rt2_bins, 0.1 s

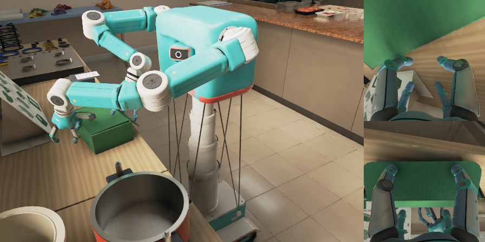R 384 -36 78, 58 7 -81, 49 76 42, 126, tips 0 -72 123, 72 0 123, 0 72 123, -72 0 123. L 593 4 65, 6 -43 -90, -37 83 -42, 69, tips 0 41 123, 39 0 123, 0 -41 123, -41 0 123. Base. Camera 650 982 607, -41 -76 -50, -87 50 -4

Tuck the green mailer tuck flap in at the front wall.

0 126 128 127 128 126 129 0 128 128 128 128 128 128 128 128 128 128 128 128 128 128 128 127 128 128 115 128 128 128 128 128 128 128 128 128 128 128 128 128 128 128
